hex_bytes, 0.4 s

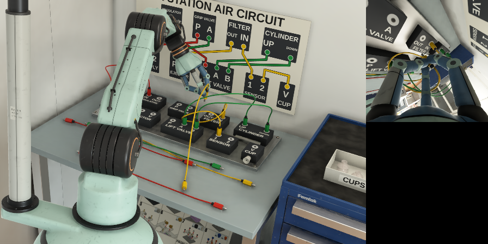R 117 807 1646, 54 80 -25, 77 -59 -23, 2, tips 0 -5 141, 11 2 144, -10 2 143. Base. Camera 934, 3 49 87, 100 -6 0

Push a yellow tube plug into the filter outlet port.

8BE7C49AA6D28218CAEC4800800800800800800800800800800800800
